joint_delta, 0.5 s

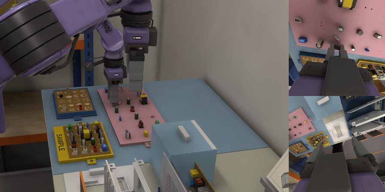R joints 154 54 49 114 90 112 -153, 413 -240 1115, 0 0 -100, -28 -96 0, 94. L joints 133 1 8 100 -1 -39 18, 505 202 840, 0 0 -100, -10 -100 0, 19. Torso joints 722. Base. Camera 106 -1045 1484, 35 83 -44, 93 -36 4

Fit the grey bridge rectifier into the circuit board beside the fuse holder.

L646571430687453550436492 B500500500
